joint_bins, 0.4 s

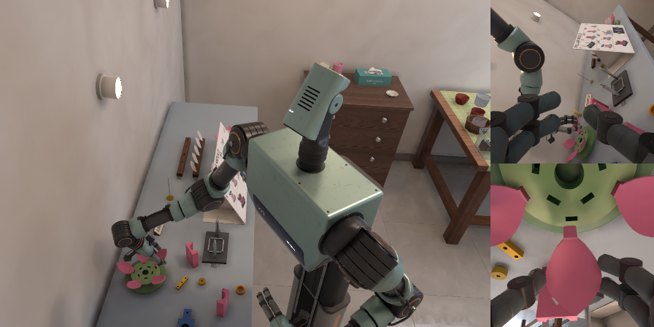R joints 9 23 64 16 -104 77, 317 -438 893, -50 -4 -86, 5 -100 1, 45, tips 0 -31 145, 12 31 147, -12 31 146. L joints -42 2 115 85 -96 -79, 140 13 1097, -15 -99 -8, -46 14 -88, 20, tips 0 19 145, 12 -18 147, -12 -18 146. Torso joints 945. Base. Camera 600 551 2192, -42 -64 -64, -86 51 5

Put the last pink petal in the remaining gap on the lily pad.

126 126 125 124 135 131 62 128 128 128 128 128 128 128 128 128 128 128 128 128 128 128 40 128 128 128 128 128 128 128 128 128 128 128 128 128
